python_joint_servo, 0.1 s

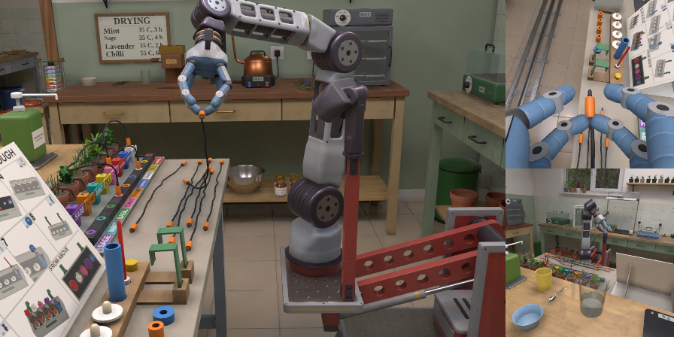R joints -29 -14 93 37 78 18, 572 315 1102, 3 68 -73, 98 11 14, 30, tips 18 -23 147, 18 23 147, -18 9 145, -18 -9 144. Torso joints 77. Base. Camera 437 1382 1295, 3 -95 -30, -100 -2 -2
arm.servo_j([-0.498, -0.237, 1.625, 0.640, 1.358, 0.319])
arm.gripper.move(0.030)
arm.move_thumb(0.018, -0.023, 0.147)
arm.move_index(0.018, 0.023, 0.147)
arm.move_middle(-0.018, 0.009, 0.145)
arm.move_ring(-0.018, -0.009, 0.144)
torso.move(0.077)
base.move(0.000, 0.000, 0.000)

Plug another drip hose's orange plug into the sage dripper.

arm.servo_j([-0.555, -0.101, 1.488, 0.474, 1.387, 0.126])
arm.move_middle(-0.018, -0.005, 0.138)
arm.move_ring(-0.018, 0.004, 0.138)
